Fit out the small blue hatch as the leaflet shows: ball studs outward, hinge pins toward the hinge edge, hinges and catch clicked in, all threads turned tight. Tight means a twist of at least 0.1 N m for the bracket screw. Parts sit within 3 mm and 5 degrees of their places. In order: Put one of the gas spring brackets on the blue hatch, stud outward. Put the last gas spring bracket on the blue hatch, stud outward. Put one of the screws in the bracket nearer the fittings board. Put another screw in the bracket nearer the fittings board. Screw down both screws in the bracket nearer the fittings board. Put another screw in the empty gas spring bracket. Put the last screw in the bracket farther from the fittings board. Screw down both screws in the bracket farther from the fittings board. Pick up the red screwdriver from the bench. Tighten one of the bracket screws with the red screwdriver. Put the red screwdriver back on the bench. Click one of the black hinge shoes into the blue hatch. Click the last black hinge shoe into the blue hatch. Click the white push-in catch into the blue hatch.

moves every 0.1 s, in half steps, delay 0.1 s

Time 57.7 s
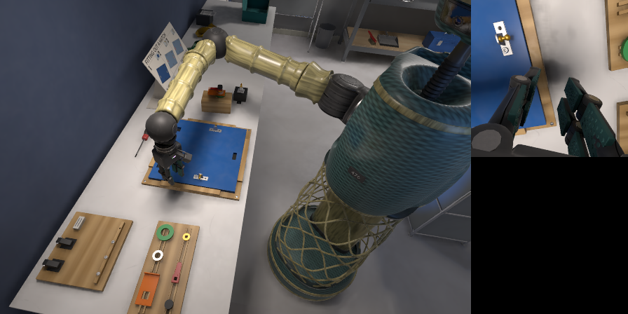C550 R452688380501600500442500418036e486622495

R428500398500474502500e456498393
R429500401498474502500e462494392
R428500398498472502500e467492386
R429500399500472502500e473498387
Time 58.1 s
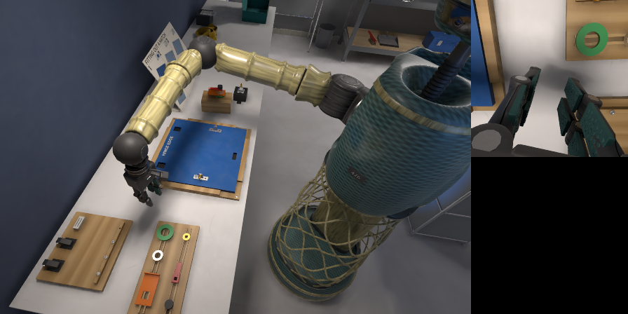C550 R436688359501600500459501409036e476620471

R429500401500474504500e477504385
R433506405498476504500e483506388
R445526424498480502500e489516406
R459542444500484502500e495522429
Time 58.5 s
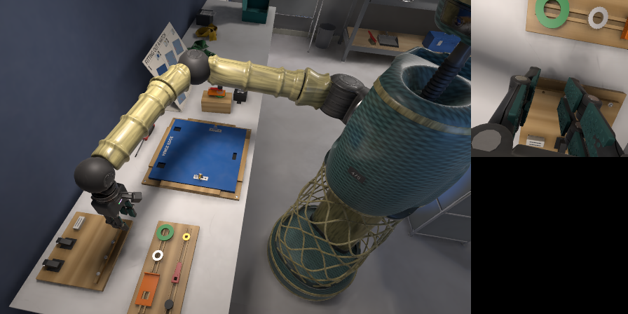C550 R421688337501600500478500402036e471621446

R477546470e498522462
R491538487500496504500
R498518498
R500506500
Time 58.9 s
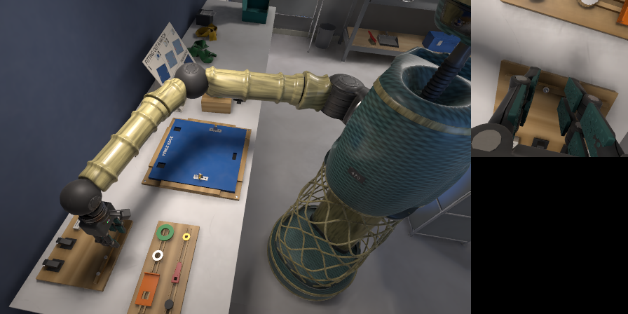C550 R415697329501600500486500401036e470625434

hold
hold
R502526502500500500487
R502550502
